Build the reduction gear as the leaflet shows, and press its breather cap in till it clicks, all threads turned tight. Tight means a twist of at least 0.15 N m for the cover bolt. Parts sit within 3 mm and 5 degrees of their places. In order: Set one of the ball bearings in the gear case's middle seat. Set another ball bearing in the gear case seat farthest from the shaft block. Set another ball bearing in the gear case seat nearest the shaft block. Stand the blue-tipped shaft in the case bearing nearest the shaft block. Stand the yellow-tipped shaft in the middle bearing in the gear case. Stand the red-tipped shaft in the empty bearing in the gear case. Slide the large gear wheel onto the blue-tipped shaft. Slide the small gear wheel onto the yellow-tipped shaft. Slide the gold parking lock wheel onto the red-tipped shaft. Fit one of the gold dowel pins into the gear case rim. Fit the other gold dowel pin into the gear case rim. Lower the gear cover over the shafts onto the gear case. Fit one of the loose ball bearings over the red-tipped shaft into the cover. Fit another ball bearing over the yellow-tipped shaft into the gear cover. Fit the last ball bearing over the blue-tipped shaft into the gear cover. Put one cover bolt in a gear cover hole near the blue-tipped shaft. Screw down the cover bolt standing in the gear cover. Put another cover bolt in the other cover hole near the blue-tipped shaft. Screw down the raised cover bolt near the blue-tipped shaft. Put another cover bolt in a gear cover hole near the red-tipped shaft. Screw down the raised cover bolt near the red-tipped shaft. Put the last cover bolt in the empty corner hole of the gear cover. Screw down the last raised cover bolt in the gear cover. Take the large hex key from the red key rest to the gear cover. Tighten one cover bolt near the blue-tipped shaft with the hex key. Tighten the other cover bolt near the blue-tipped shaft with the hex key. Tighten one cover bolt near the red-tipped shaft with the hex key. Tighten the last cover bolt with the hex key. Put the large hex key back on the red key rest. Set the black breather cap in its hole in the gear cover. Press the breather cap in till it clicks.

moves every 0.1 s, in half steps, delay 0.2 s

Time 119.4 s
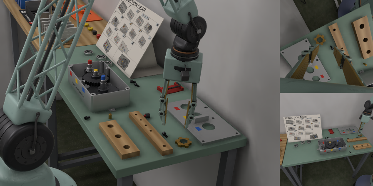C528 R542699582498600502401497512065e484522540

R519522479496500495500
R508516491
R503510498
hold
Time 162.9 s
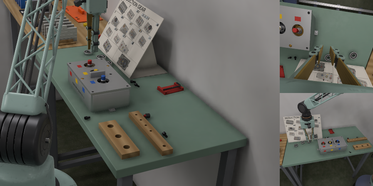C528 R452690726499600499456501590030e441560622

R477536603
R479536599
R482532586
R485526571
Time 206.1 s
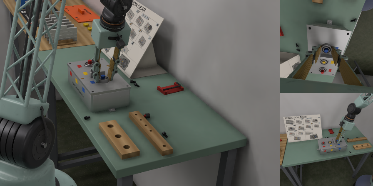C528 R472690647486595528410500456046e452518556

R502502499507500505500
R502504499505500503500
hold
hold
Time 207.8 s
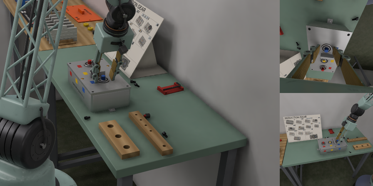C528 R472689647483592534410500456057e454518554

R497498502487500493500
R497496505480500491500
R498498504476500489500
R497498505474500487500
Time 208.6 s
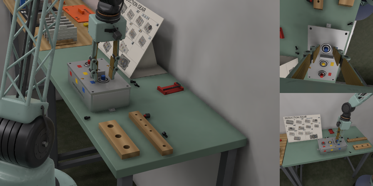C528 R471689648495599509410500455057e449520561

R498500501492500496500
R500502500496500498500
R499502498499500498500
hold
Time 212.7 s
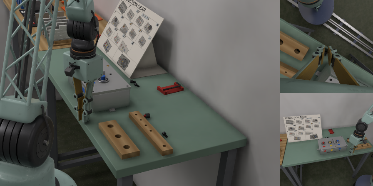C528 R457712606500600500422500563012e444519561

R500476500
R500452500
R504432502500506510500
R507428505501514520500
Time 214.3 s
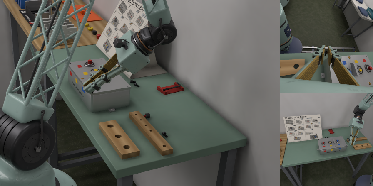C528 R463684615423564506487475596012e485530564

R511492530476518553500
R514496530479514547500
R511502527483510539500
R507512518486506527500
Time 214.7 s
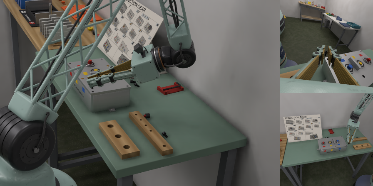C528 R466682621406534507505492600012e506548577

R502518512492504516500
R499516506496504508500
R501512502
hold
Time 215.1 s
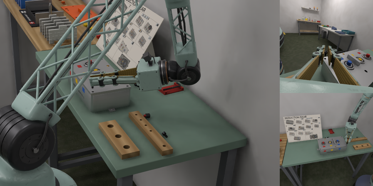C528 R467685624402520508508500600012e515560585

R500502500500500497500
hold
hold
hold
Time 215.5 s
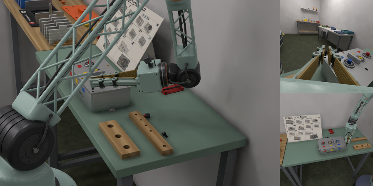C528 R467686624403521509509500600012e515559584

R500504500
R501508502
R501508502
R500508500
R500508500
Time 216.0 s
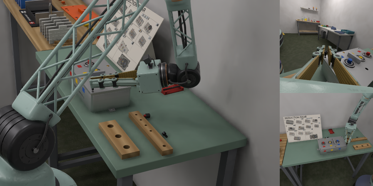C528 R467687624403521509509500600012e516561585

R500510500
R500510500
R500508500
R500506500
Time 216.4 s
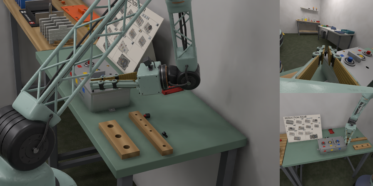C528 R467689624403521509509500600012e517562586

R500506500
hold
R500502500
R500502500
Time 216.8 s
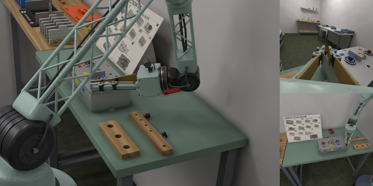C528 R467690624403521508509501600012e517563587

hold
hold
hold
R501500502500500500515
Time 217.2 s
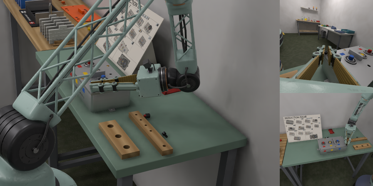C528 R467690624403521509509500600011e517563586

hold
hold
hold
R500494500502500499500
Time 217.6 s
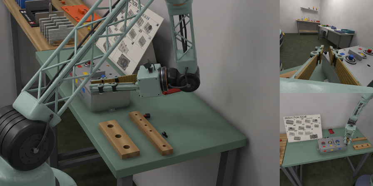C528 R467690624403521508509501600026e517563587

R500480500503500495500
R499470498504498486500
R499476498509494470500
R497486500516492456500
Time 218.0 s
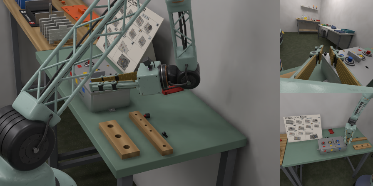C528 R467687624404526509508498600026e513558583

R497492500519490449500
R498496501516488446500
R496498501515486445500
R494498499513484446500
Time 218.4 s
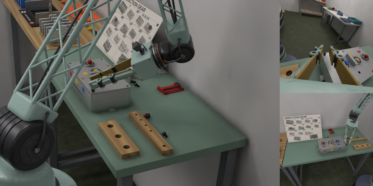C528 R467685624415552507500485599026e499543575

R496498501512482447500
R496500501510480446500
R493502501509478447500
R492502499506478447500
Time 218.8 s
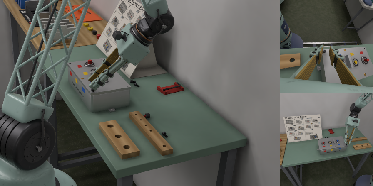C528 R466685624444583504477479595026e470523560

R493502501504478448500
R492502499503478452500
R496504501500482459500
R496504501499486467500
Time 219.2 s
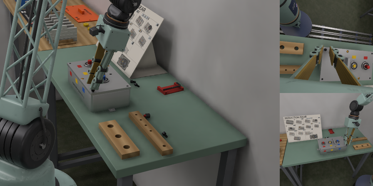C528 R464685624474596502457487589026e454517552

R497502500501488476500
R497502500499492483500
R497502500500494490500
R498502501499496496500
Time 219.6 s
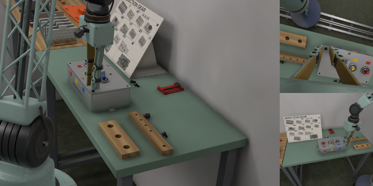C528 R463686624497600500446498584026e442514548

hold
R500500500500500500500
hold
hold
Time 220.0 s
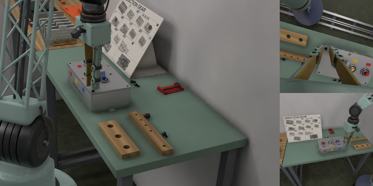C528 R463686624500600500444500583026e441514548

R502508499500500500491
R503514498
R502516499
R500514500
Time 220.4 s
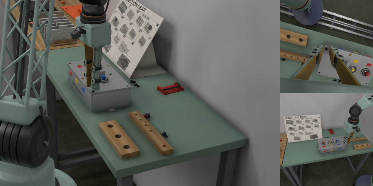C528 R464688624500600500444500583020e442515549

R495510507
R492504509
R486498501
R481498492
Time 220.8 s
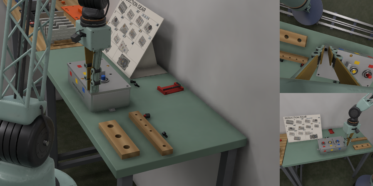C528 R463690624500600499444500583019e442515552

R490498485
R506498482
R518500491
R522500505
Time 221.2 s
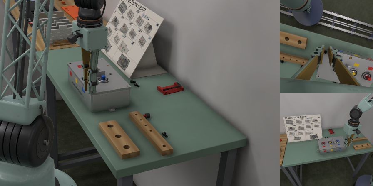C528 R461690622500600500444500583017e441515550

R527500512
R526500513
R512500516
R495500519
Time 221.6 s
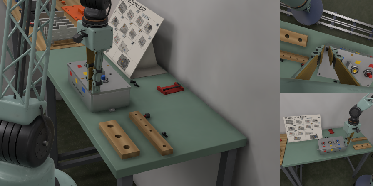C528 R465690624499600500444499583019e443515550

R481500508
R477502493
R472500487
R474500487
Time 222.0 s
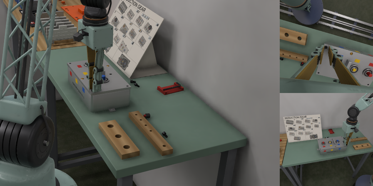C528 R464690625500600499444501583019e442516552

R489500483
R506500482
R519498492
R523500507
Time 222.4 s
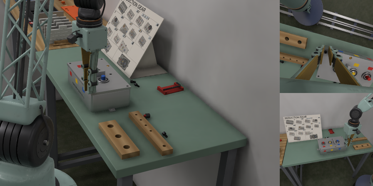C528 R461690622500600500444500583018e441514549

R529500510
R526500513
R511500517
R495500519
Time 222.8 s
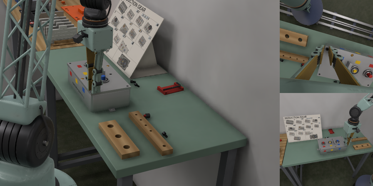C528 R466690624499600500444499583019e444515551

R482500507
R477502493
R470500488
R474500487
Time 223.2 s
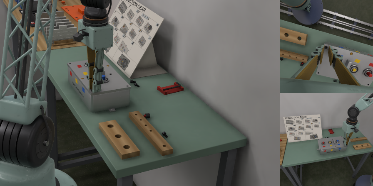C528 R465690626500600499444501583019e443516553

R490500485
R506500482
R518500491
R523500507
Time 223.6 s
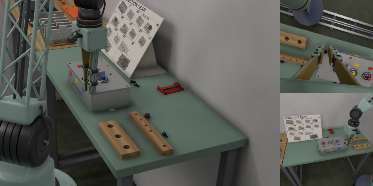C528 R461690622500600500444500583017e441515550

R530500512
R526500513
R510500515
R494500518
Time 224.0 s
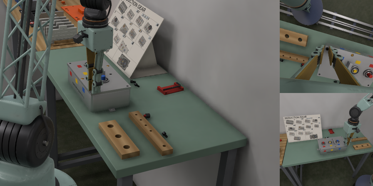C528 R466690625499600500444499583019e444515552

R482502509
R478502495
R472502487
R472504487
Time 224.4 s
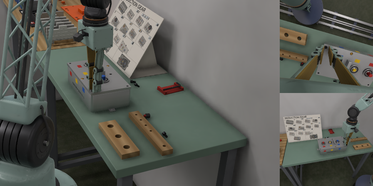C528 R465690626500600499444501583019e443516553

R481504495
hold
hold
hold
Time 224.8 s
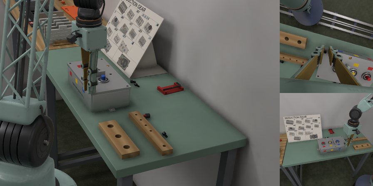C528 R460690623501600499444501583019e441515551

R505502493501500502500
R513502484
R519502492
R523502507
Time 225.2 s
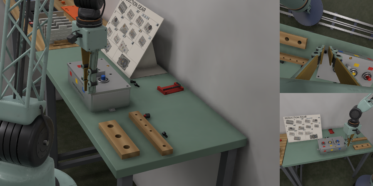C528 R461690622500600499445501583017e441515550

R530502512
R524502511
R510500515
R495500519
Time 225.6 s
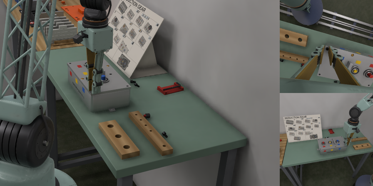C528 R466690624499600500444499583019e444515552

R483500508
R477502493
R470502488
R474500487
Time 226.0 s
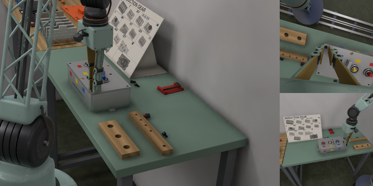C528 R464690625500600499444501583019e442516553

R490500485
R506500482
R518500491
R522500505
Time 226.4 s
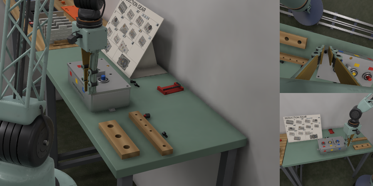C528 R461691622501600500444501583017e441515551

R527500512
R526500513
R511500517
R494500518
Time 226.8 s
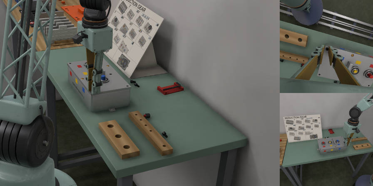C528 R465691624499600500444499583019e443515551

R483500508
R477500493
R470500488
R474500487
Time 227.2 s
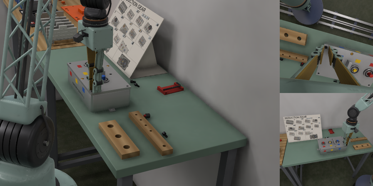C528 R465691626500600499444501583019e443516554

R490498485
R506498482
R518500491
R523502507
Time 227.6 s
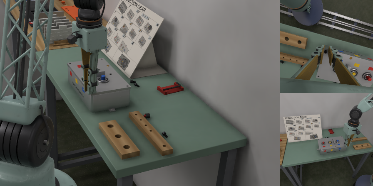C528 R461690622501600500444500583018e441515550

R527502512
R526500513
R511502517
R495502519
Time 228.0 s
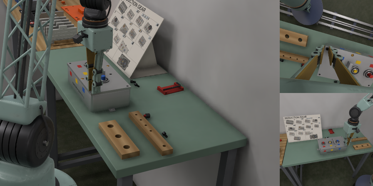C528 R465690624499600500444499583019e443515551

R483502508
R483500495
R487500490
R494500489
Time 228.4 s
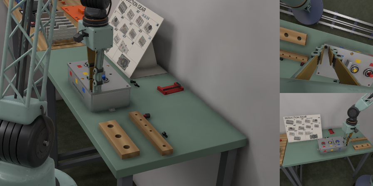C528 R464690625500600499444501583019e443516553

R499500493
hold
hold
hold
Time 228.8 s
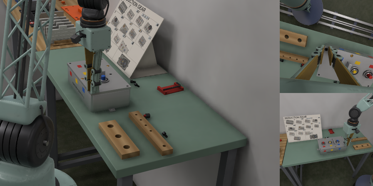C528 R464691624500600500444500583017e442515552

hold
R497500500
R494500505
R492500509
R486500501
R481500492
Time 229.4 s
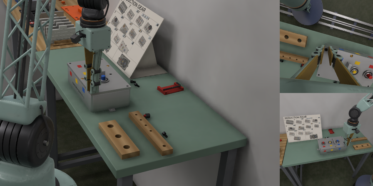C528 R463690624500600500444500583018e442515552

R490502485
R506502482
R518500491
R525500506
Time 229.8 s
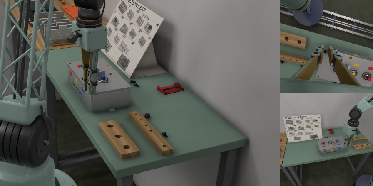C528 R461691622501600500444501583017e441515550

R527502512
R526502513
R511502517
R495500519
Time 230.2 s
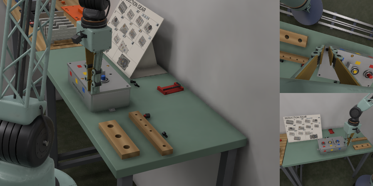C528 R465690624499600500444499583019e443515551

R482500507
R477500493
R471500490
R474500487
